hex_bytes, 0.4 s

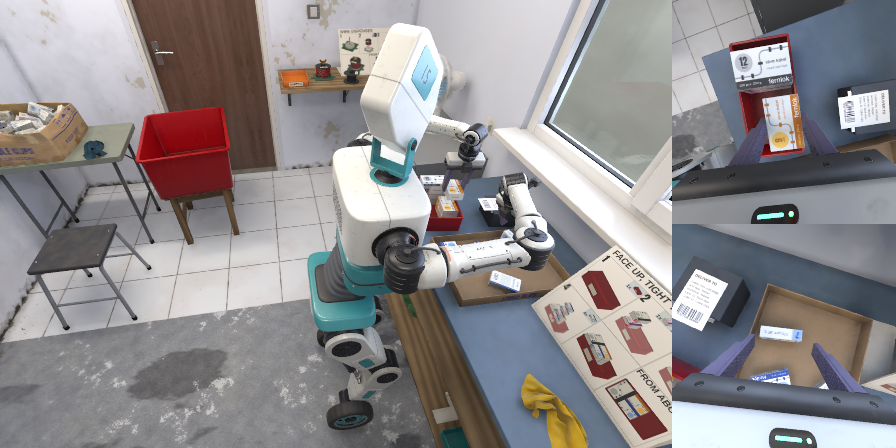R 649 842 874, 38 91 13, 32 0 -95, 106. L 473 805 1085, 0 98 18, 100 0 1, 59. Base. Camera 955, 1 68 73, 100 -1 0

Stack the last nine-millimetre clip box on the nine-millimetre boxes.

8277B281D81C8087B42908008008008008008009D7800800800
